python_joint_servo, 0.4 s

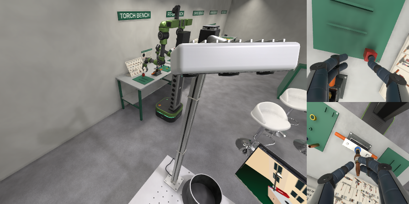R joints -30 -2 120 -41 -107 -114, 423 -106 1094, 0 1 -100, -60 80 0, 10, tips 0 -17 146, 12 9 147, -12 11 147. L joints -11 -2 90 -15 -50 -156, 509 163 912, -1 -1 -100, 99 14 -1, 47, tips 0 32 146, 12 -32 146, -12 -31 146. Torso joints 824. Base. Camera -1060 1830 1866, 51 -63 -59, -77 -64 1
right.servo_j([-0.518, -0.039, 2.101, -0.723, -1.860, -1.984])
right.gripper.move(0.010)
right.move_thumb(0.000, -0.017, 0.146)
right.move_index(0.012, 0.009, 0.147)
right.move_middle(-0.012, 0.011, 0.147)
left.servo_j([-0.184, -0.037, 1.563, -0.263, -0.874, -2.717])
left.gripper.move(0.047)
left.move_thumb(0.000, 0.032, 0.146)
left.move_index(0.012, -0.032, 0.146)
left.move_middle(-0.012, -0.031, 0.146)
torso.move(0.824)
base.move(0.000, 0.000, 0.000)

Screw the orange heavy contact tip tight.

right.servo_j([-0.466, -0.122, 2.188, -0.509, -1.567, -2.408])
right.gripper.move(0.018)
right.move_thumb(0.000, -0.019, 0.146)
right.move_index(0.012, 0.017, 0.147)
right.move_middle(-0.012, 0.017, 0.147)
left.servo_j([-0.185, -0.038, 1.565, -0.263, -0.875, -2.716])
left.move_thumb(0.000, 0.032, 0.145)
left.move_index(0.012, -0.031, 0.146)
